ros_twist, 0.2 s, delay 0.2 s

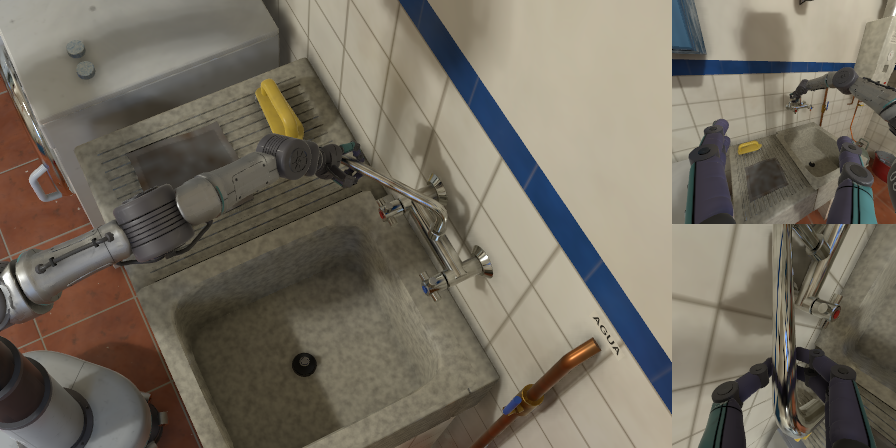R 433 -574 528, 50 -56 -67, -75 11 -65, 9, tips 0 -10 94, 8 12 96, -8 8 95. L 281 77 713, 31 -95 -7, -95 -31 -6, 83, tips 0 50 96, 8 -49 97, -8 -49 97. Camera -224 -692 1738, 41 9 -91, 31 -95 5

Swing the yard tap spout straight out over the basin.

right_twist: {linear: {x: -0.065, y: 0.004, z: 0.001}, angular: {x: -0.13, y: 0.33, z: 0.30}}
right_gripper: {position: 0.000}
right_thumb: {thumb_x: 0.000, thumb_y: -0.045, thumb_z: 0.032}
right_index: {index_x: 0.000, index_y: 0.020, index_z: 0.012}
right_middle: {middle_x: 0.000, middle_y: 0.021, middle_z: 0.012}
left_twist: {linear: {x: 0.000, y: 0.000, z: 0.000}, angular: {x: 0.00, y: 0.00, z: 0.00}}
left_gripper: {position: 0.083}
left_thumb: {thumb_x: 0.000, thumb_y: 0.000, thumb_z: 0.000}
left_index: {index_x: 0.000, index_y: 0.000, index_z: 0.000}
left_middle: {middle_x: 0.000, middle_y: 0.000, middle_z: 0.000}
